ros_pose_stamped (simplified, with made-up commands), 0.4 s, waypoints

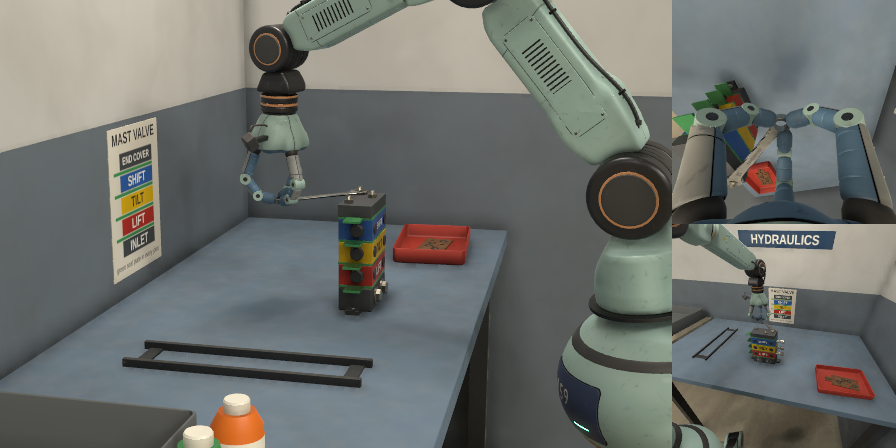R 430 -309 175, 1 -4 -100, 41 -91 4, 14, tips 0 -18 132, 12 4 132, -12 8 131. Base. Camera 606 1311 505, -16 -96 -22, -99 16 0
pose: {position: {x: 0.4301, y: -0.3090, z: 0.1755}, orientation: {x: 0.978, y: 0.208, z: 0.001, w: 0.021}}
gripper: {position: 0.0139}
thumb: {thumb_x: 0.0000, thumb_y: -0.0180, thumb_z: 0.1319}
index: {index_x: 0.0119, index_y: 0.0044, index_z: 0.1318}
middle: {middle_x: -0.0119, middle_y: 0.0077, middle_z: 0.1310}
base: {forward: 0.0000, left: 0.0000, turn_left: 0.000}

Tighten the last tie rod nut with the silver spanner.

pose: {position: {x: 0.4339, y: -0.3902, z: 0.1748}, orientation: {x: 0.998, y: -0.057, z: -0.003, w: 0.023}}
gripper: {position: 0.0006}
thumb: {thumb_x: 0.0000, thumb_y: -0.0019, thumb_z: 0.1191}
index: {index_x: 0.0044, index_y: -0.0009, index_z: 0.1262}
middle: {middle_x: -0.0028, middle_y: -0.0091, middle_z: 0.1187}
base: {forward: -0.0001, left: 0.0000, turn_left: 0.000}
